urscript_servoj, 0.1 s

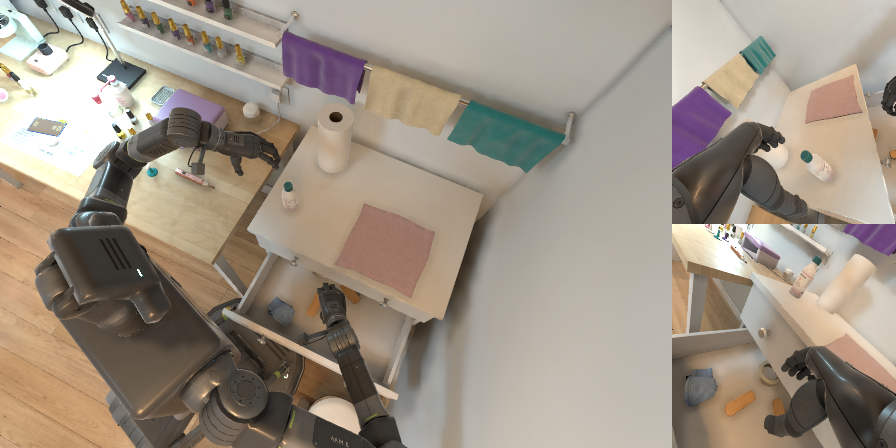R joints 49 67 -91 122 40 -21 23, 318 -161 275, 1 17 -99, 62 77 14, 68, tips 15 6 124, 21 89 125, 4 90 125, -12 90 122, -28 92 108. L joints 42 53 -19 129 70 -82 14, 420 197 556, 15 -12 -98, -78 60 -19, 88, tips 15 4 125, 21 -99 126, 4 -100 125, -12 -100 122, -28 -101 104. Torso joints 291. Base. Camera 148 -302 1397, 33 25 -91, 69 -73 5
servoj([0.8466, 1.1749, -1.5838, 2.1249, 0.6907, -0.3656, 0.3980]) # right
rq_move(74) # right
set_thumb([0.015, 0.006, 0.124]) # right
set_index([0.021, 0.089, 0.125]) # right
set_middle([0.004, 0.090, 0.125]) # right
set_ring([-0.012, 0.090, 0.122]) # right
set_little([-0.028, 0.092, 0.108]) # right
servoj([0.7387, 0.9251, -0.3234, 2.2507, 1.2173, -1.4233, 0.2475]) # left
rq_move(22) # left
set_thumb([0.015, 0.004, 0.125]) # left
set_index([0.021, -0.099, 0.126]) # left
set_middle([0.004, -0.100, 0.125]) # left
set_ring([-0.012, -0.100, 0.122]) # left
set_little([-0.028, -0.101, 0.104]) # left
set_torso([0.291])
set_base([0.000, 0.000, 0.0000])

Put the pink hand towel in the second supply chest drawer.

servoj([0.9250, 1.2629, -1.5710, 2.1341, 0.8140, -0.3634, 0.4000]) # right
rq_move(83) # right
set_thumb([0.015, 0.008, 0.124]) # right
set_index([0.021, 0.088, 0.125]) # right
set_middle([0.004, 0.089, 0.125]) # right
set_ring([-0.012, 0.086, 0.122]) # right
set_little([-0.028, 0.088, 0.109]) # right
servoj([0.8233, 0.7601, -0.4832, 2.2734, 0.9472, -1.5148, 0.4525]) # left
rq_move(25) # left
set_thumb([0.015, 0.006, 0.125]) # left
set_index([0.021, -0.100, 0.126]) # left
set_middle([0.004, -0.099, 0.125]) # left
set_little([-0.028, -0.100, 0.106]) # left
